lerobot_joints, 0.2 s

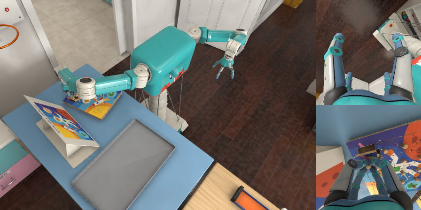R joints 94 121 106 92 -107 -70 126, -313 -545 81, 0 0 -100, 72 70 0, 7, tips 0 -9 123, 9 0 123, 0 11 123, -11 0 123. L joints 81 59 -43 122 -75 110 -7, 368 205 211, 0 0 -100, 0 -100 0, 126, tips 0 73 123, 73 0 123, 0 -73 123, -73 0 123. Torso joints 326. Base. Camera 677 -901 1277, -35 46 -82, 76 65 5
{"right_j1.pos": 94.3, "right_j2.pos": 121.2, "right_j3.pos": 105.7, "right_j4.pos": 92.4, "right_j5.pos": -106.9, "right_j6.pos": -70.5, "right_j7.pos": 126.0, "right_grip.pos": 5, "right_thumb_x.pos": 0.0, "right_thumb_y.pos": -9.2, "right_thumb_z.pos": 123.1, "right_index_x.pos": 9.3, "right_index_y.pos": 0.0, "right_index_z.pos": 123.1, "right_middle_x.pos": 0.0, "right_middle_y.pos": 11.1, "right_middle_z.pos": 123.4, "right_ring_x.pos": -11.1, "right_ring_y.pos": 0.0, "right_ring_z.pos": 123.3, "left_j1.pos": 81.0, "left_j2.pos": 58.7, "left_j3.pos": -42.9, "left_j4.pos": 121.8, "left_j5.pos": -74.7, "left_j6.pos": 110.5, "left_j7.pos": -7.0, "left_grip.pos": 100, "left_thumb_x.pos": 0.0, "left_thumb_y.pos": 72.7, "left_thumb_z.pos": 123.1, "left_index_x.pos": 72.8, "left_index_y.pos": 0.0, "left_index_z.pos": 123.1, "left_middle_x.pos": 0.0, "left_middle_y.pos": -72.8, "left_middle_z.pos": 123.1, "left_ring_x.pos": -72.8, "left_ring_y.pos": 0.0, "left_ring_z.pos": 123.1, "t1.pos": 326.4, "forward.pos": 0.0, "left.pos": 0.0, "turn_left.pos": 0.0}

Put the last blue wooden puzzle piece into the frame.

{"right_j1.pos": 94.9, "right_j2.pos": 121.7, "right_j3.pos": 105.8, "right_j4.pos": 91.7, "right_j5.pos": -106.8, "right_j6.pos": -69.3, "right_j7.pos": 127.8, "right_grip.pos": 0, "right_thumb_x.pos": 0.0, "right_thumb_y.pos": -1.4, "right_thumb_z.pos": 118.9, "right_index_x.pos": -1.5, "right_index_y.pos": 0.0, "right_index_z.pos": 117.0, "right_middle_x.pos": 0.0, "right_middle_y.pos": -1.7, "right_middle_z.pos": 116.7, "right_ring_x.pos": 1.2, "right_ring_y.pos": 0.0, "right_ring_z.pos": 116.6, "left_j1.pos": 81.0, "left_j2.pos": 58.7, "left_j3.pos": -42.9, "left_j4.pos": 121.9, "left_j5.pos": -74.7, "left_j6.pos": 110.5, "left_j7.pos": -7.0, "left_grip.pos": 100, "left_thumb_x.pos": 0.0, "left_thumb_y.pos": 72.7, "left_thumb_z.pos": 123.1, "left_index_x.pos": 72.8, "left_index_y.pos": 0.0, "left_index_z.pos": 123.1, "left_middle_x.pos": 0.0, "left_middle_y.pos": -72.8, "left_middle_z.pos": 123.1, "left_ring_x.pos": -72.8, "left_ring_y.pos": 0.0, "left_ring_z.pos": 123.1, "t1.pos": 326.4, "forward.pos": 0.0, "left.pos": -0.1, "turn_left.pos": 0.0}
